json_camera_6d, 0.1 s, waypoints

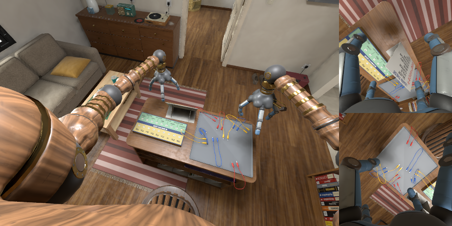R 512 15 859, 10 69 71, -94 -16 28, 120, tips 0 -70 179, 147 0 157, 0 70 179, -147 0 157. L -42 -190 1115, 7 56 83, 4 -83 56, 195, tips 0 110 179, 110 0 179, 0 -110 179, -110 0 179. Base. Camera 1098, 0 -55 -83
{"right": {"position": [0.512, 0.015, 0.859], "rotation": [-0.314, 0.700, -0.641, -0.945, -0.162, 0.285], "gripper": 0.120, "thumb": [0.000, -0.070, 0.179], "index": [0.147, 0.000, 0.157], "middle": [0.000, 0.070, 0.179], "ring": [-0.147, 0.000, 0.157]}, "left": {"position": [-0.042, -0.190, 1.115], "rotation": [-0.996, 0.006, 0.086, 0.043, -0.830, 0.555], "gripper": 0.195, "thumb": [0.000, 0.110, 0.179], "index": [0.110, 0.000, 0.179], "middle": [0.000, -0.110, 0.179], "ring": [-0.110, 0.000, 0.179]}, "base": [0.000, 0.000, 0.000]}

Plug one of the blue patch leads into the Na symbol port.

{"right": {"position": [0.513, 0.015, 0.859], "rotation": [-0.313, 0.700, -0.641, -0.945, -0.163, 0.284], "gripper": 0.121, "thumb": [0.000, -0.071, 0.179], "index": [0.147, 0.000, 0.157], "middle": [0.000, 0.069, 0.179], "ring": [-0.147, 0.000, 0.157]}, "left": {"position": [-0.046, -0.187, 1.117], "rotation": [-0.995, -0.019, 0.098, 0.071, -0.825, 0.561], "gripper": 0.195, "thumb": [0.000, 0.110, 0.179], "index": [0.110, 0.000, 0.179], "middle": [0.000, -0.110, 0.179], "ring": [-0.110, 0.000, 0.179]}, "base": [0.000, 0.000, 0.000]}
